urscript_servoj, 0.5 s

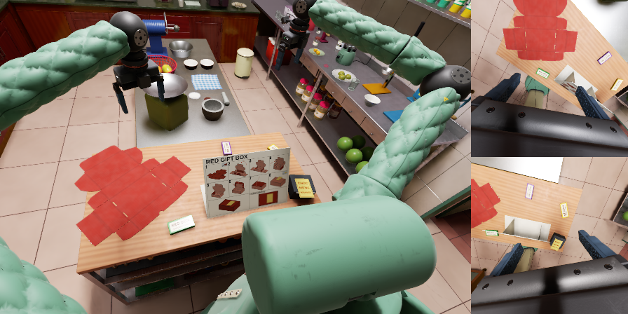R joints -5 117 17 98 118 -97 14, 625 -630 588, 0 0 -100, 0 -100 0, 110. L joints 113 22 -88 94 112 -98 74, 725 -54 547, 0 0 -100, 0 -100 0, 110. Torso joints 744. Base. Camera 121 160 1006, 43 -50 -75, -65 -75 13
servoj([-0.0799, 2.0389, 0.2975, 1.7028, 2.0616, -1.6880, 0.2528]) # right
rq_move(0) # right
servoj([1.9682, 0.3852, -1.5389, 1.6458, 1.9478, -1.7165, 1.2952]) # left
rq_move(0) # left
set_torso([0.744])
set_base([0.000, 0.000, 0.0000])

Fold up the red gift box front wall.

servoj([-0.0850, 2.0436, 0.3004, 1.7022, 2.0642, -1.6863, 0.2543]) # right
servoj([1.9671, 0.3879, -1.5389, 1.6449, 1.9475, -1.7163, 1.2917]) # left
set_base([-0.019, -0.089, 0.1976])
